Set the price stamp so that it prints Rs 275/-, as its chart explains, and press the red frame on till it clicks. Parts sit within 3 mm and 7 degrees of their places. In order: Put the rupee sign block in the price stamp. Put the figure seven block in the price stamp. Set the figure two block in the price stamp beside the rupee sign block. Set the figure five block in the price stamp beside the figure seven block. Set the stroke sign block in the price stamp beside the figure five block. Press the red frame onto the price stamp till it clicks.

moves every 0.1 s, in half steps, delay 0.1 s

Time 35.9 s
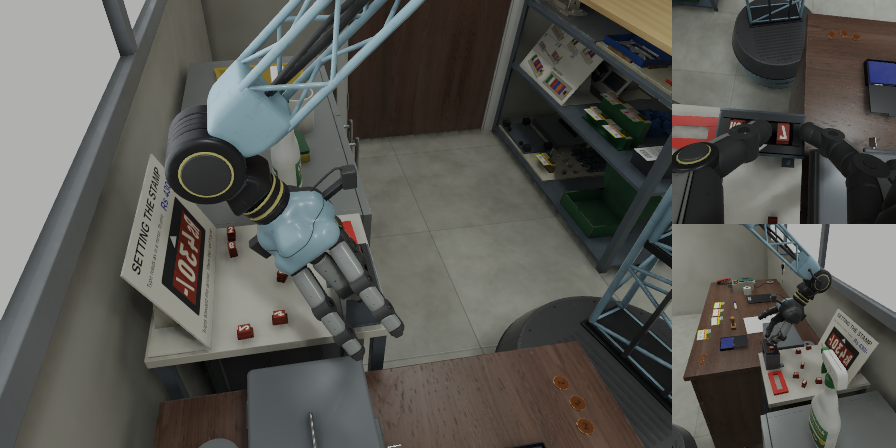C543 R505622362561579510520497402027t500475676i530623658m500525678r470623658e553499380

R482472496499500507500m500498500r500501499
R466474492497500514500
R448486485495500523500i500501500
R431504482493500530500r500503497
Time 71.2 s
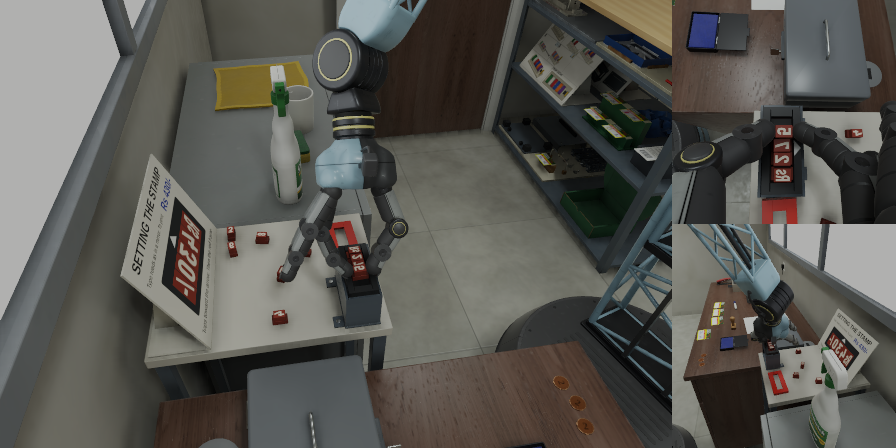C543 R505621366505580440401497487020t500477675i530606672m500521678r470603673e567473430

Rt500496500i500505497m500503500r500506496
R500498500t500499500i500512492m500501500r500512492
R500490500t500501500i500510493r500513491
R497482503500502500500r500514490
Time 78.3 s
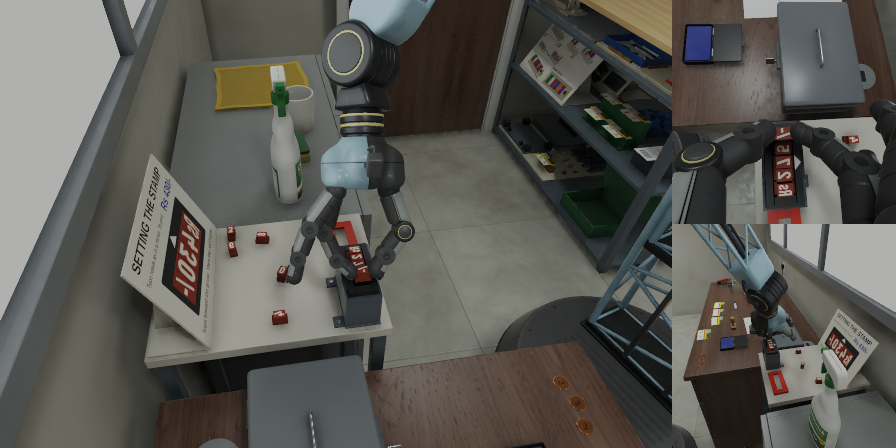C543 R506618361501581441400497494013t500480675i530594676m500516677r470595676e569469427

R500506506
R499504510
R499502513t500507498m500491497
R499504510
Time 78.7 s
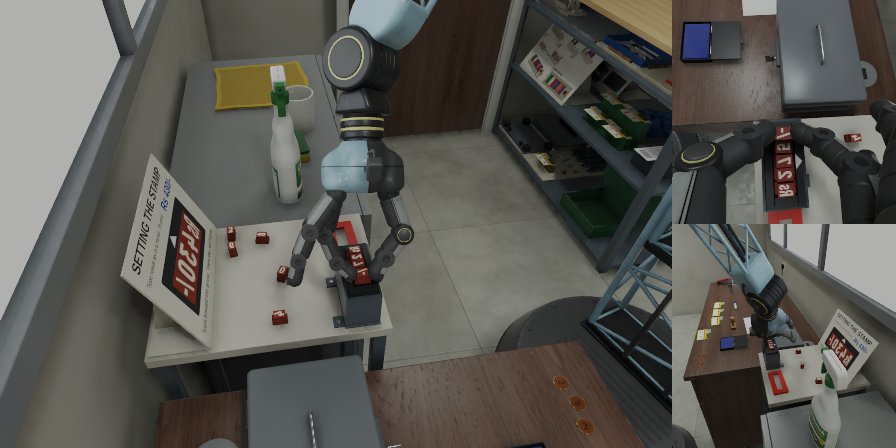C543 R506619363501581441400497494013t500480675i530594676m500516677r470595676e569470428

R500504503
R500506497
R500510497
R501512499
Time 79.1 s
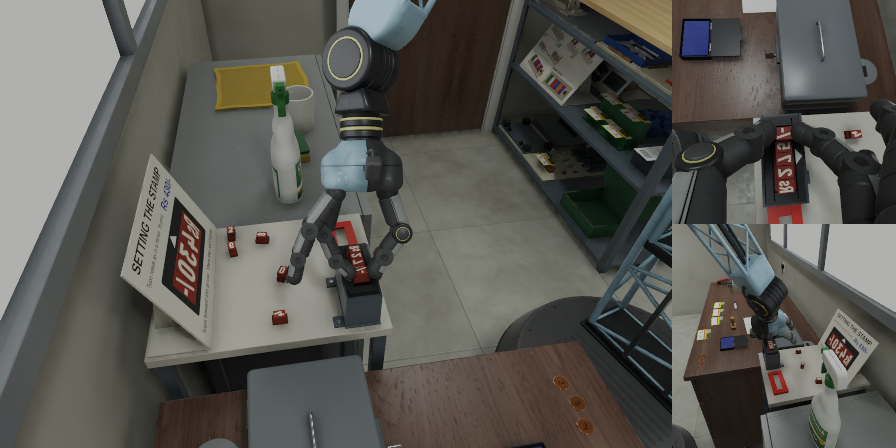C543 R506620363501581441400497494013t500480675i530594676m500517677r470595676e569471429

R500512500
R500500500
hold
hold
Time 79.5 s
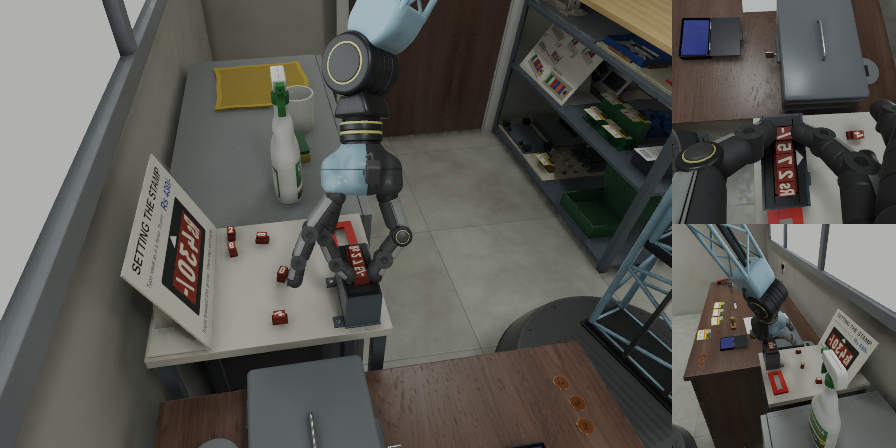C543 R506621363501581441400497494013t500480675i530594676m500517677r470595676e568471429

hold
hold
hold
Rt500506498
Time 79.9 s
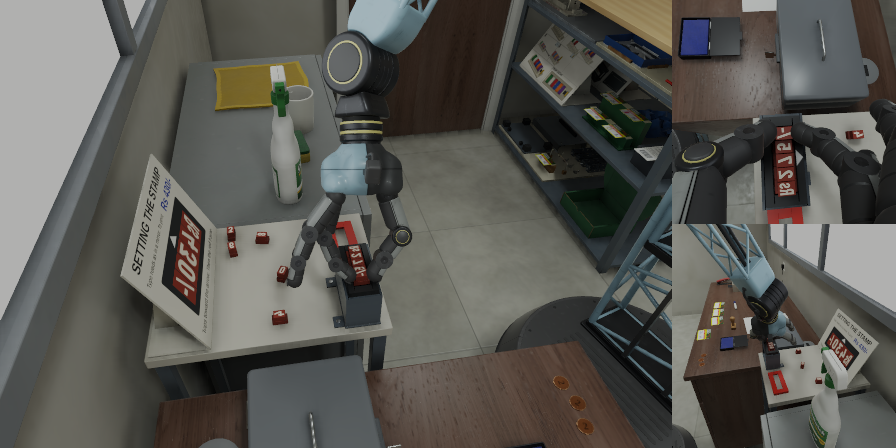C543 R506621363501581441400497494013t500480675i530594676m500517678r470595676e568471429

Rt500496502i500505498m500502502r500504498
Rt500470509i500515492m500522506r500514493
Rt500447507i500523487m500553505r500517491
Rt500436500i500523485m500556502r500521487
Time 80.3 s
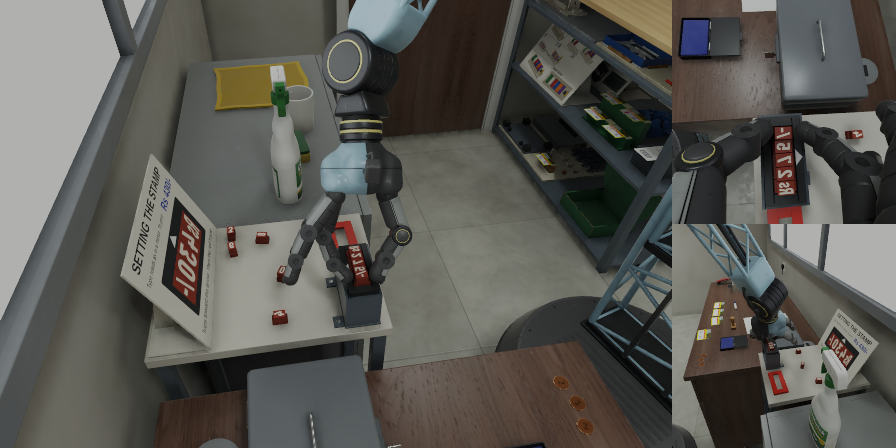C543 R506621363501581441400497494056t500459683i530608670m500538684r470606671e568471429

Ri500515489m500550495r500516489
Rt500471493i500508493m500529494r500512490
Rt500486495m500516495
Rt500491497i500505496r500505496
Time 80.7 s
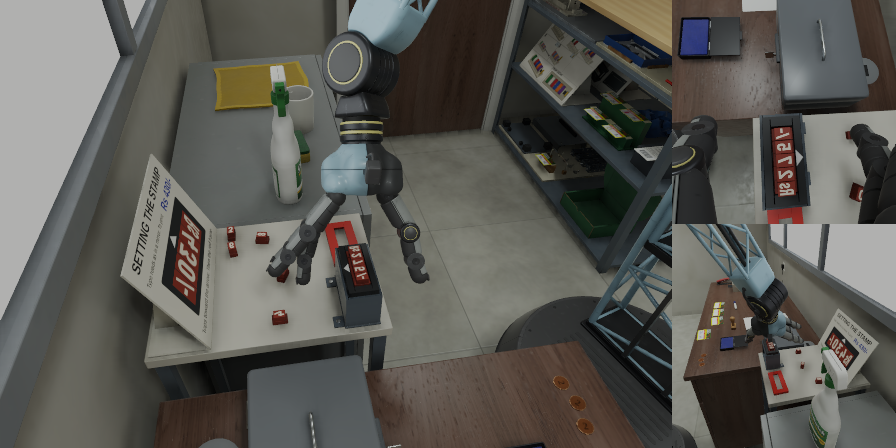C543 R506621363501581441400497494152t500412678i530620661m500587679r470620661e568471429

R500498500t500497498m500501499
R500494500t500502499m500496500r500504496
R500490500t500507499m500492500
R500486503501500501500t500509499m500490499
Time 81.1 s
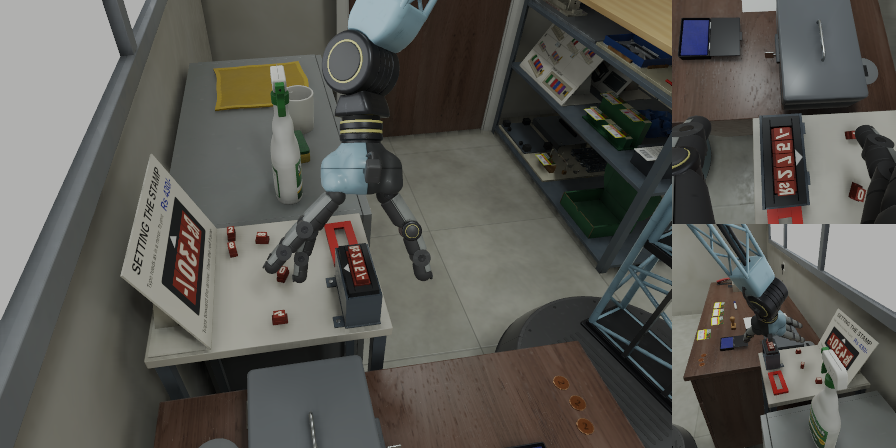C543 R506620363501581441400497494148t500413677i530625657m500585679r470624657e569471429

R500482506503500500500t500510499m500490499
R499478513506500500500t500509500m500490500
R496478518510500501500t500508500m500490500
R495484526513500501500t500506500m500489500
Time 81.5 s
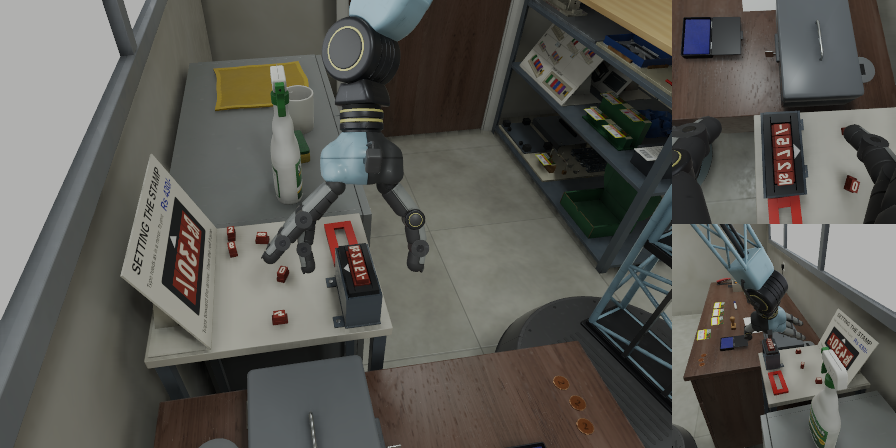C543 R505616366500583444400497494125t500424676i530625657m500572678r470624657e571466426

R495492528516500501500t500506500m500488500
R493500530516500501500t500507499m500488500
R495504528516500501500t500508499m500488500
R495508528516500501500t500508500m500489500
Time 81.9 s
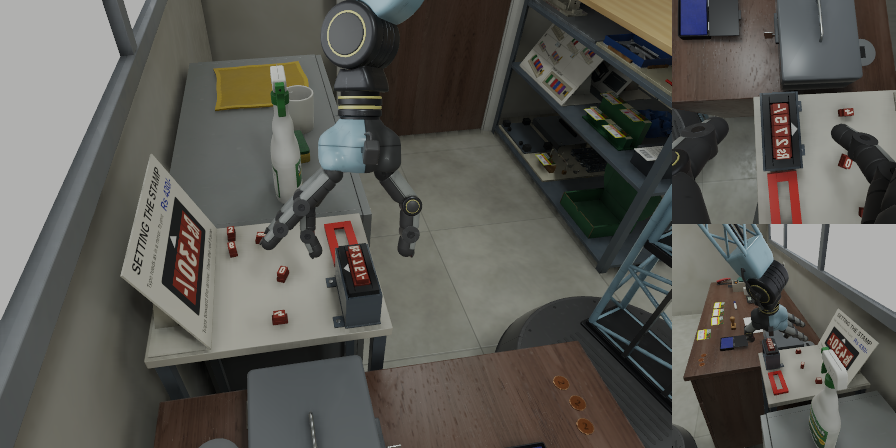C543 R504616371500588452400496494106t500430676i530625657m500559678r470624657e573463422

R495510528516500501500t500508500m500489500
R493514530517500500500t500509500m500489494
R493516530516500501500t500509500m500488490
R495518528516500501500t500510500m500495496
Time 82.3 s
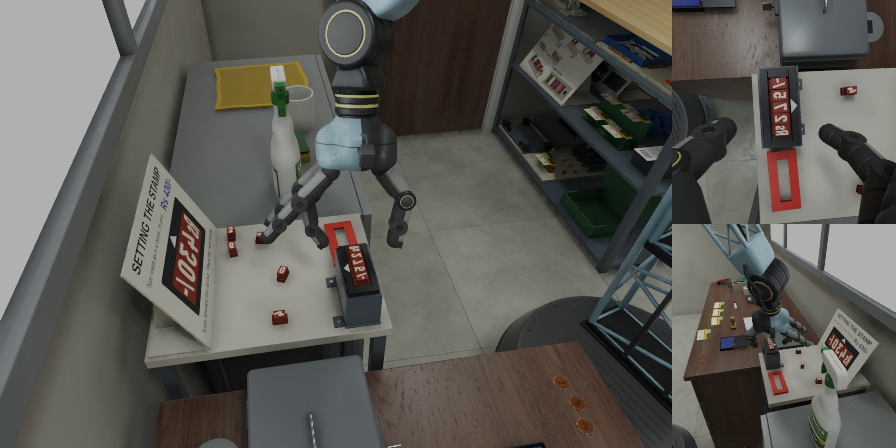C543 R503619378499593462400497493079t500440676i530625657m500543673r470624657e572462415

R496520530516500501500t500510500m500497495
R495520528516500501500t500509498
R495520528516500501500t500510494
R496518530516500501500t500509491m500501500
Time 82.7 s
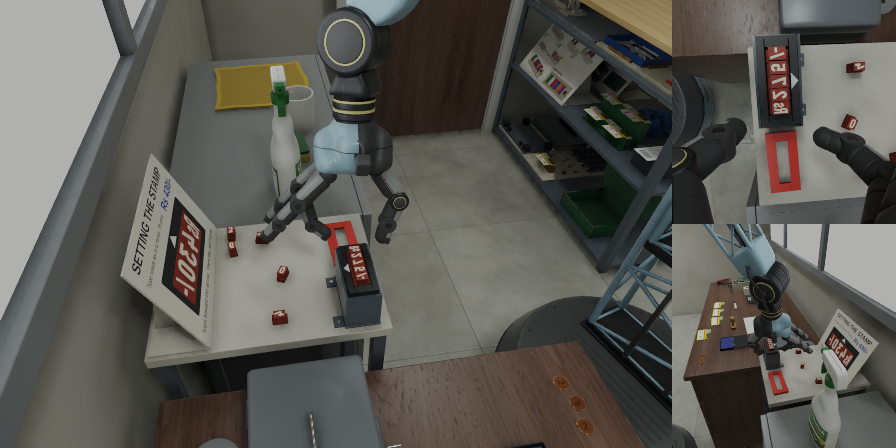C543 R502623384499596472400497493065t500451674i530625657m500539668r470624657e571463409

R495518528516500501500t500503501i500498502m500496498r500498502
R496518527516500501500t500500499i500499500m500500499r500501500
R495520528516500501500t500502496m500501500
R495520528516500501500t500503497m500498500r500499501
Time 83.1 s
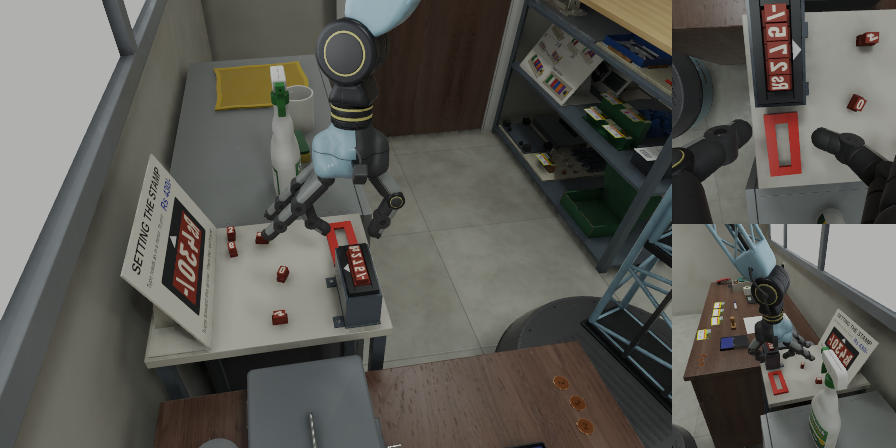C543 R501627390498598482400497493059t500456671i530621660m500539667r470625657e570465403

R495520528516500501500t500501496i500503497m500501500r500499500
R495520528517500500500t500500497i500503497r500501499
R495518528516500501500i500503497r500503497
R495516526513500501500t500500498r500505496
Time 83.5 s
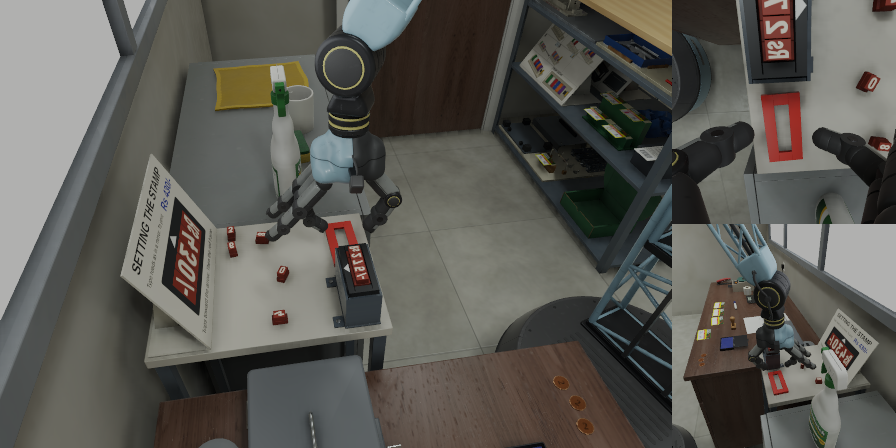C543 R500631396498600492400497493058t500458666i530618663m500539667r470622660e568467396

R497514523513500501500i500506494
R497512517511500500500r500503497
R499508510
R499504507503500500500
